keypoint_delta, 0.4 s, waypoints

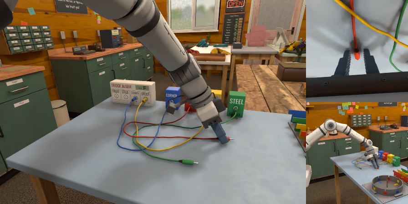R 187 296 459, 50 87 -6, 14 0 99, 26. Camera 312, -2 37 93, 100 4 0

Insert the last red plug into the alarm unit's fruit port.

R500500500504501525497501477
